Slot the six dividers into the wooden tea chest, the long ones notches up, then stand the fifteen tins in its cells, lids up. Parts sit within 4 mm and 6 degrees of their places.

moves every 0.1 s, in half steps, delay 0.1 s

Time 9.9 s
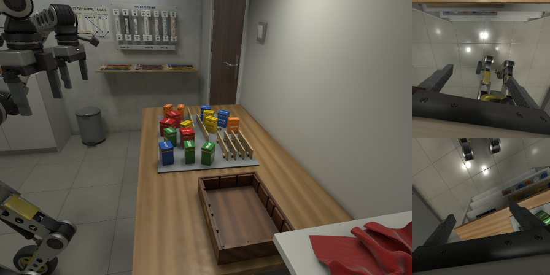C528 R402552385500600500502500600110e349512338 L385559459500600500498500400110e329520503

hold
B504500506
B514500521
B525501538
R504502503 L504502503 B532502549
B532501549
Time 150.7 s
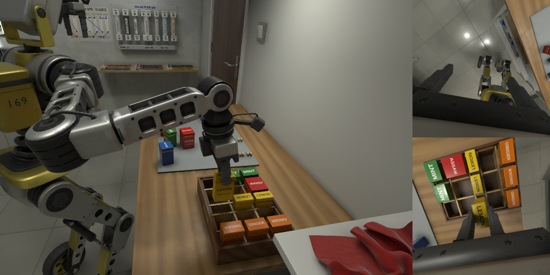C528 R514589363517598504520500402025e437551338 L358526531500600500583500444110e292487508

R500556500e491518500
R500560500e494520501
R501558502e494518501
R500550500
R500538500
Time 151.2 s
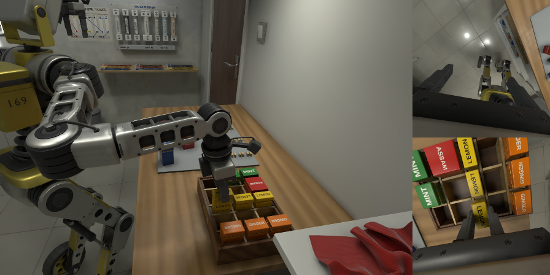C528 R514603363517598503520500402025e436555338 L358526531500600500583500444110e291487508

R499520498
hold
hold
R498502501500500500511
hold
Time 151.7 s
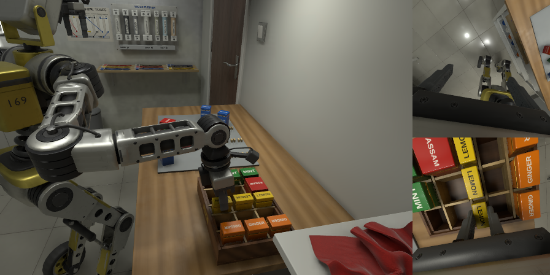C528 R514608363517598504520500402025e435556338 L358526531500600500583500444110e291487508

R500500500
hold
R500496500500500500533
R500480500
R501460506
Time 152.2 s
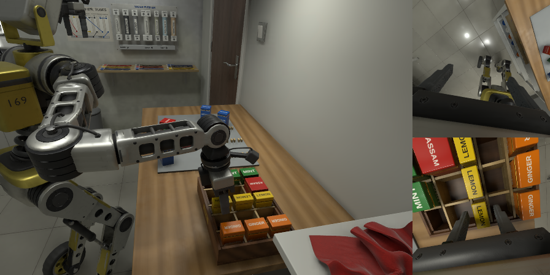C528 R513608363517598504520500402069e435555338 L358526531500600500583500444110e291487508

R504440531500494500500e517490503
R507434563499488498500
R510456597501484497500
R511484623501480497500e558490521
R513498633501478497500e569494530
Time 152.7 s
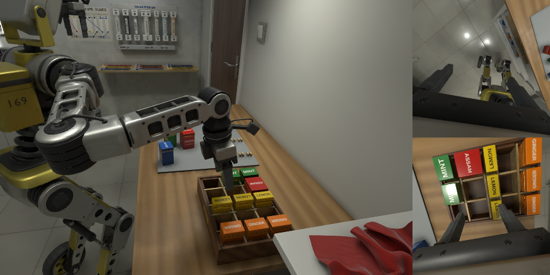C528 R515595376519598505527500404069e441552340 L358526531500600500583500444110e292487508

R514500635503478496500e572496537
R512500635503476496500e576490544
R512500634502476495500e577482552
R512500634503478496500e576482559
R513498633503478496500e578480572
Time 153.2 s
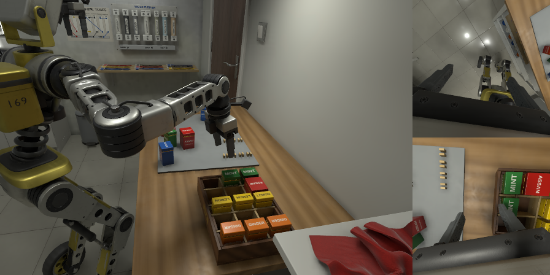C528 R518595412520597510547499412069e462549351 L358526531500600500583500444110e292487508

R513500633503478496500
R512500634505478496500
R512500634505478496500
R512500634505476496500
R512498635503476496500e543478606
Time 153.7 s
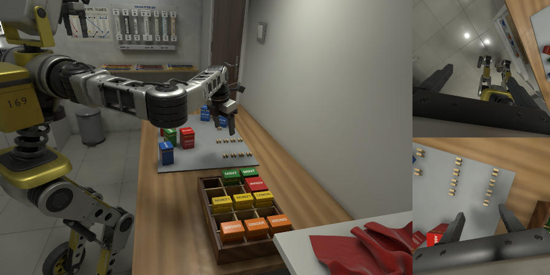C528 R521595452520596518566500425069e483543379 L358526531500600500583500444110e292487508

R512498635503478496500e536478611
R514496635505478496500
R513500633505478496500
R513498633505478496500
R513498633505476497500
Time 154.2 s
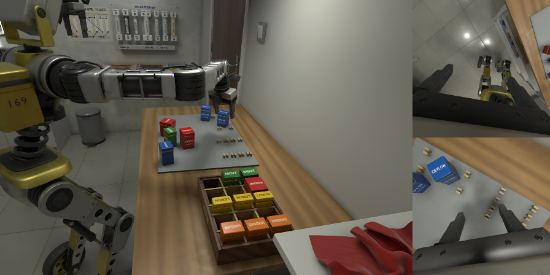C528 R524595489518595524580500441069e490540411 L358526531500600500583500444110e292487508

R512504629505478497500
R512510620505480496500
R508518584503486496500
R507526543504492498500
R507518514
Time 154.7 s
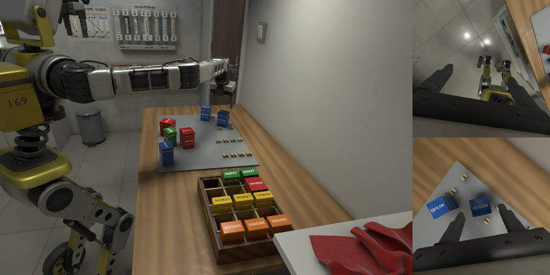C528 R526597518515594529589500455069e484543437 L358526531500600500583500444110e292487508

hold
hold
hold
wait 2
R500508500
R500518500
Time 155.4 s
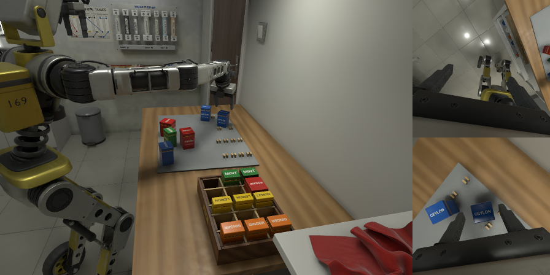C528 R527599519515594531590500456069e484545439 L358526531500600500583500444110e292487508

R502532499
R502540499
R500534500
R499524498
R500512500
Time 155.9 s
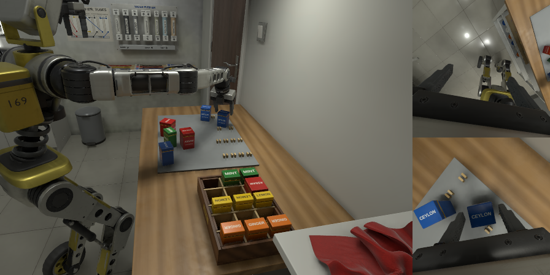C528 R527608519515594531590500456069e483548440 L358526531500600500583500444110e292487508

R500506500500502500460
R500502500500502500460
R500502500500500500460
R502500499498500501490
R500498500498500501490
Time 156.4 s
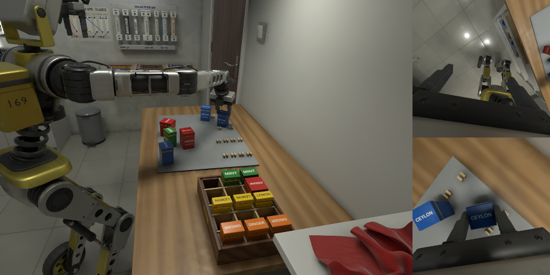C528 R527609519515594531589500455049e483549440 L358526531500600500583500444110e292487508

R499482498500500500490
R499458498
R500420500
R498392496
R497390470500496500500
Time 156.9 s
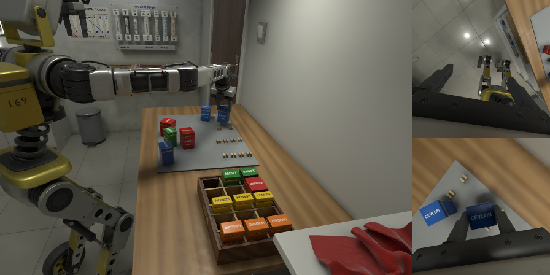C528 R527596519515594531589500455049e484542438 L358526531500600500583500444110e292487508

R496410440500492500500
R495450405500488500500
R491484381498486501500
R489500368499486503500e512504360
R488500366501484502500e500504368
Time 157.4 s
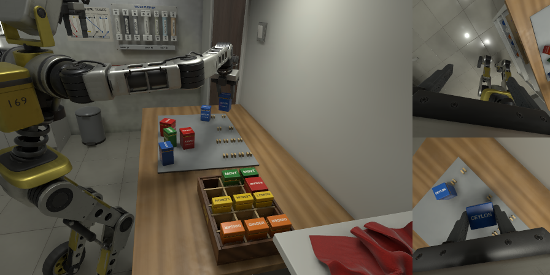C528 R525581497513594532593499464049e489537410 L358526531500600500583500444110e292487508

R488502366500484500500
R488504366498484501500
R489502368499484503500
R489502368499484503500
R489502368498484501500
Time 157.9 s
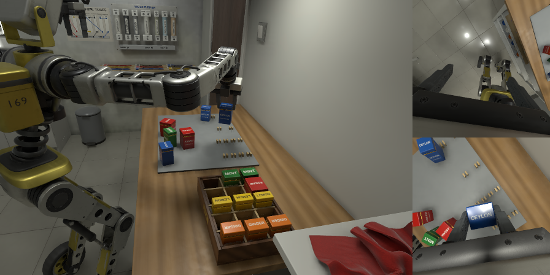C528 R523581461508594534597500477049e483542377 L358526531500600500583500444110e292487508

R489500368498484501500
R488500366500484500500
R490502366500486500500
R491502367499486503500e441530439
R489502368499484503500e442526447
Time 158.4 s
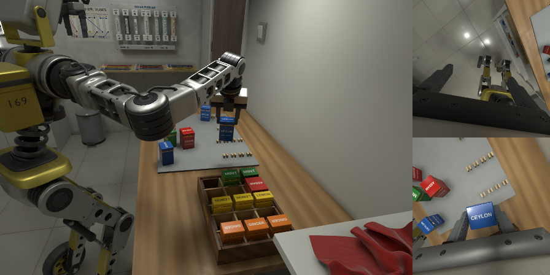C528 R520581429504594534599499490049e470547359 L358526531500600500583500444110e292487508

R489502368500484500500e443520454
R488500366498484501500e450518464
R490500370498484501500e455508470
R490502370500484500500e452478467
R491500367500486500500e455458470
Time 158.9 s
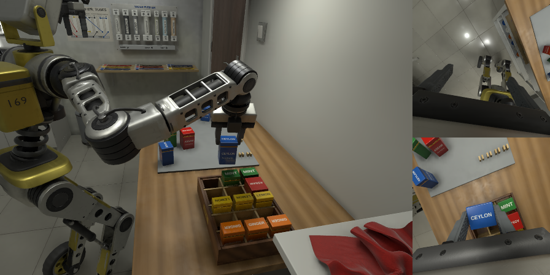C528 R517581390498594534600500506049e453550345 L358526531500600500583500444110e292487508

R491500367498486501500e466456479
R492506374498486501500e475460489
R491516385500486500500e486468493
R494526421499490498500e492474497
R497532460
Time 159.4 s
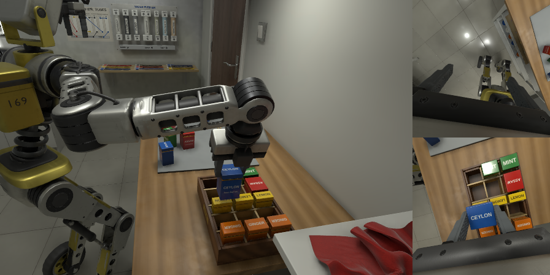C528 R515582359494594534598500518049e447542342 L358526531500600500583500444110e292487508

R500520487
R501506497
R500502500
hold
hold
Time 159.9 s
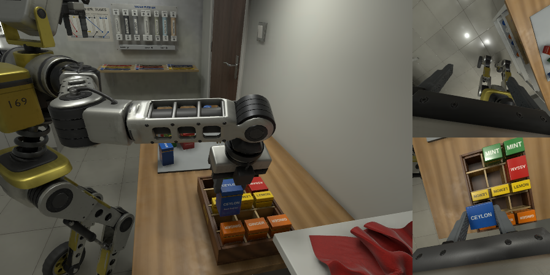C528 R515587353494594533598500520049e447541342 L358526531500600500583500444110e292488508

R501502502
R499508503500498500500
R499520503
R500532500
R502544499
R500552500
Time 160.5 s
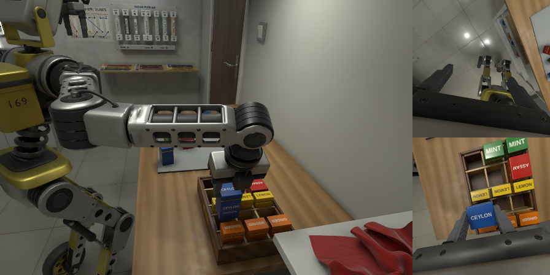C528 R515592354493594533598500521049e447543342 L358526531500600500583500444110e292488508

R500558500
R500556500
R500548500
R500536500
R500518500
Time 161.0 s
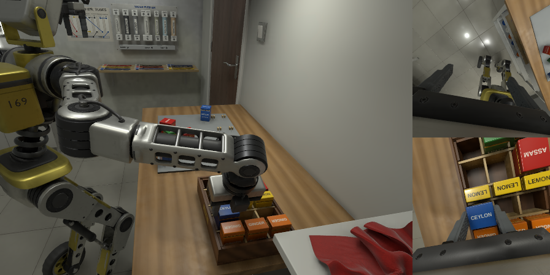C528 R515607354493594533598500520049e447546342 L358526531500600500583500444110e292488508

R500504500
hold
hold
R500502500500500500511
hold
hold
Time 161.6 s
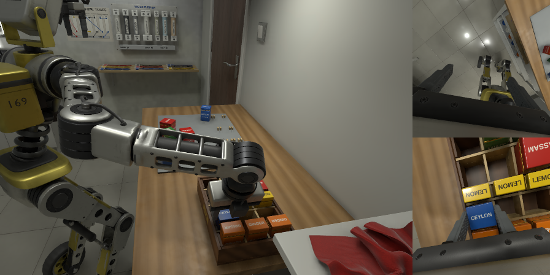C528 R515608354493594533598500520060e447547342 L358526531500600500583500444110e292488508

hold
R500488500500500500509
R500470500e497498499
R499450516500502500500
R497434546500504500500
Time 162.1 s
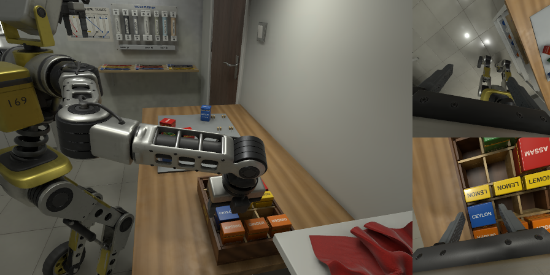C528 R515602355494594534598500520069e447545342 L358526531500600500583500444110e291487508

R494442578500506500500
R494470609500508500500
R496492628501508502500e509500505
R496500632501508502500e519506509
R494500633502508499500
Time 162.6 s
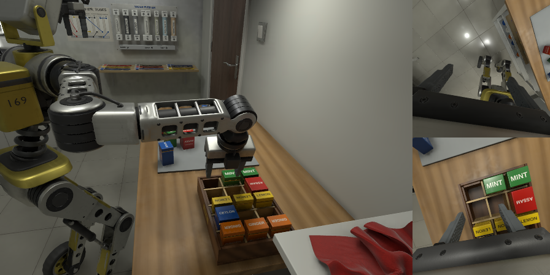C528 R513595380495594533599500514069e446543341 L358526531500600500583500444110e291487508

R492500634502508499500
R494500633500510500500
R494500633500510500500
R493500631503508501500e562508542
R493500631502508499500
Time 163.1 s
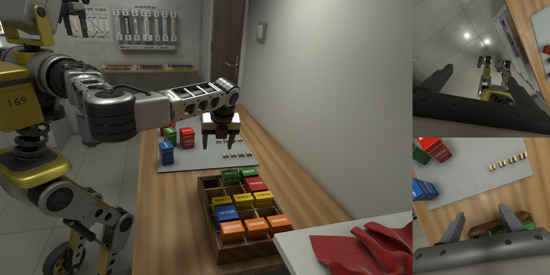C528 R511595420498594534600500505069e461542350 L358526531500600500583500444110e291487508

R494500633500510500500
R493500631500510500500
R493500631502510499500
R493500631502510499500
R496498632500508500500
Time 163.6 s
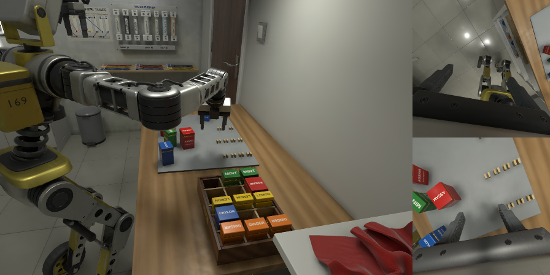C528 R509595452501594534600500497069e476543366 L358526531500600500583500444110e292487508

R496500632500508500500
R493500631502510499500
R493500631502510499500e532500615
R495498630502508499500
R496498632502508499500
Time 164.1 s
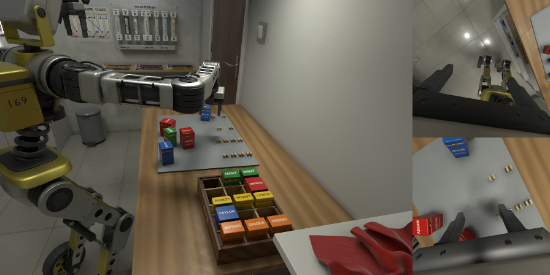C528 R507595489503594534599500489069e489546396 L358526531500600500583500444110e292487508

R493500631500510500500
R495500630499510498500
R494502629501508497500
R497506625501508497500
R496514601502508499500
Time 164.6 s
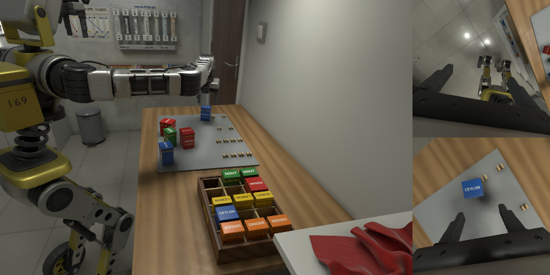C528 R505595528506594533598500480069e483546440 L358526531500600500583500444110e292487508

R498524563
R504524527
R506512508
hold
hold
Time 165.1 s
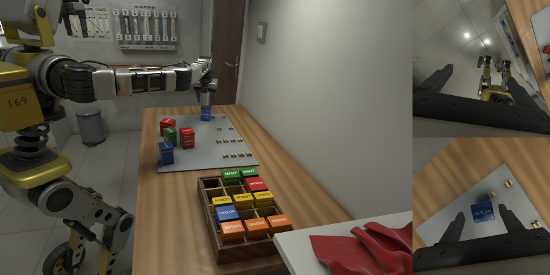C528 R504599536507594533598500478069e478548449 L358526531500600500583500444110e292487508

hold
R502510499
R500520500
R500532500
R500538500
R500534500
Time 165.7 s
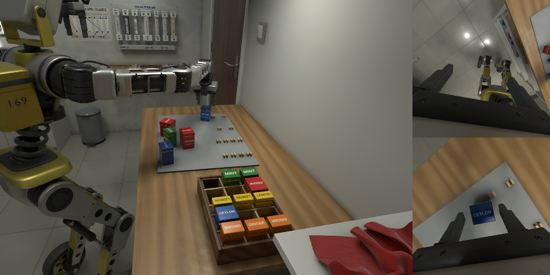C528 R504603536507594533598500478069e478550449 L358526531500600500583500444110e292487508

R502524499
R502512499
R500506500500500500460
R500502500500500500460
R500500500500500500460
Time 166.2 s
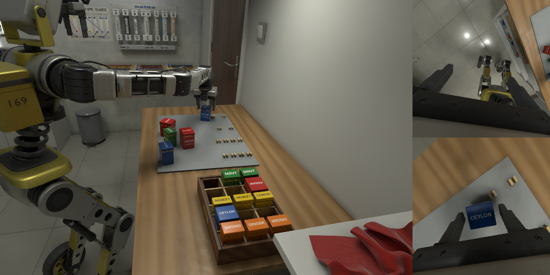C528 R505609536507594534598500478055e477552450 L358526531500600500583500444110e292487508

R500500500500500500490
R500496500500500500490
R500480500500500500490
R500456500
R500420500
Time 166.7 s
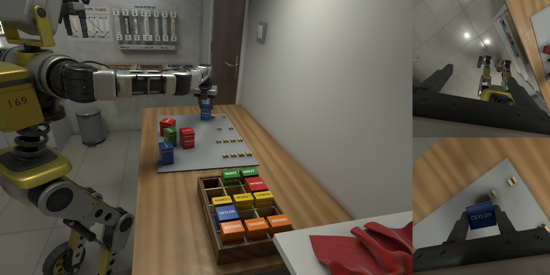C528 R505606536507594533598500478049e477552450 L358526531500600500583500444110e292487508

R502394495500502500500
R511392471500512500500
R522410443500526500500
R535448411500540500500
R546484386498552501500
